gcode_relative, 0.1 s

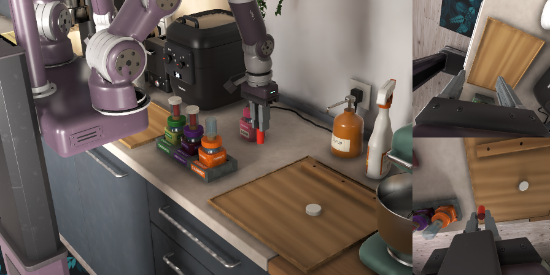R 458 -197 197, 2 -1 -100, 5 -100 1, 19. L 323 380 179, -1 -1 -100, 99 16 -1, 69. Base. Camera -495 -1311 914, 51 73 -46, 81 -59 -5

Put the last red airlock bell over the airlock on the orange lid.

T1 G91 G1 X-6.0 Y19.7 Z10.2 A0.3 B-0.1 C2.6 S15.7
